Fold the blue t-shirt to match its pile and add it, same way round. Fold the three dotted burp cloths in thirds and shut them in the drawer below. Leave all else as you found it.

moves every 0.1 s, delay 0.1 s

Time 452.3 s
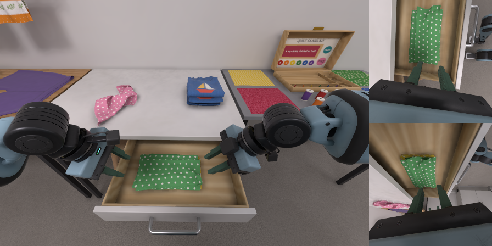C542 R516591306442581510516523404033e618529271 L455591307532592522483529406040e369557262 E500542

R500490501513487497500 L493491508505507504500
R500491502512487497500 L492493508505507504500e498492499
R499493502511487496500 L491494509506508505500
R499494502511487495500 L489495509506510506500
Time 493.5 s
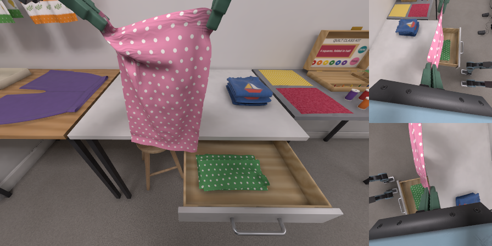C542 R511511329471592526502474596002e584499279 L462510331567572518499526403003e392529283 E500542

hold
hold
hold
hold
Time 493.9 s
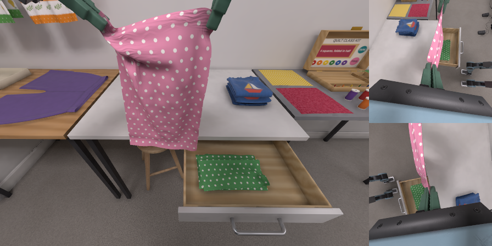C542 R511511329471592526502474596002e584499279 L462510331567572518499526403003e392529283 E500542

hold
hold
hold
hold
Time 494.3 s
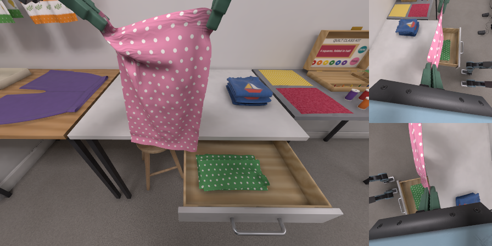C542 R511511329471592526502474596002e584499279 L462510331567572518499526403003e392529283 E500542

hold
hold
hold
B500497500
B500492500
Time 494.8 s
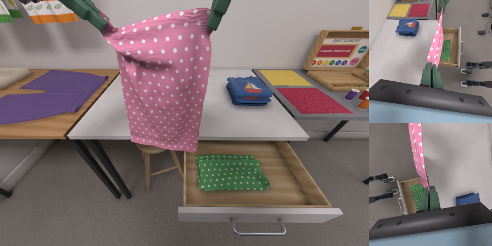C542 R511511329471592526502474596002e584499279 L462510331567572518499526403003e392529283 E500542

B500487500
B500483500
B500478500
B500474500
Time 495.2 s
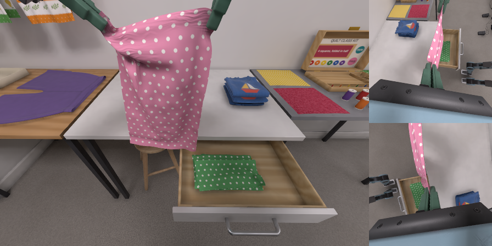C542 R511511329471592526502474596002e585499279 L462510331567572518499526403003e393529283 E500542

B500471500
B500468500
B500466500
B499465500
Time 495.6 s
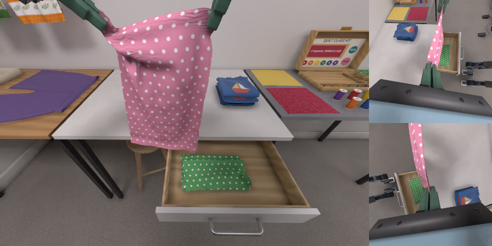C542 R511511329471592526502474596002e586499279 L462510331567572518499526403003e394529283 E500542

B499464500
B500464501
B500465501
B500466500
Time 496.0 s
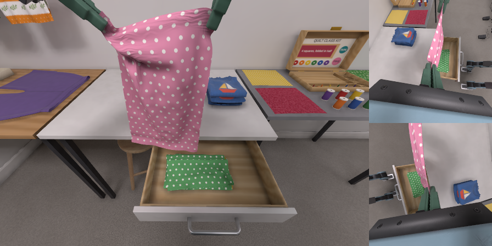C542 R511511329471592526502474596002e586499279 L462510331567572518499526403003e394529283 E500542

B500468500
B500471500
B500475500
B500478500
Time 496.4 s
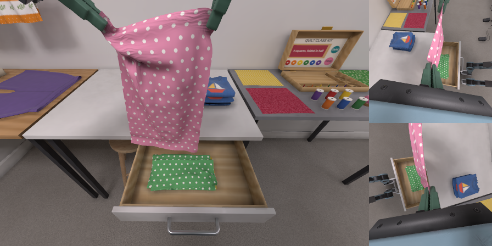C542 R511511329471592526502474596002e585499279 L462510331567572518499526403003e393529283 E500542

B500483500
B500487500
B500492500
hold
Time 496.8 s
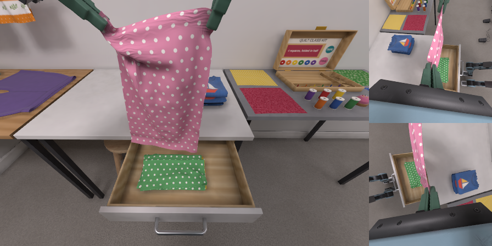C542 R511511329471592526502474596002e584499279 L462510331567572518499526403003e392529283 E500542

hold
hold
L500500500
hold
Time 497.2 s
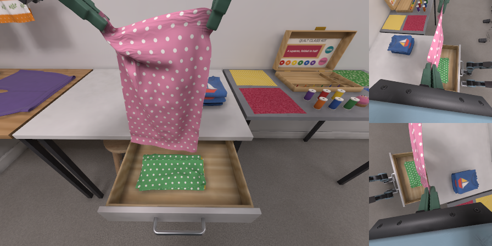C542 R511511329471592526502474596002e584499279 L462510331567572518499526403003e392529283 E500542

hold
hold
hold
hold
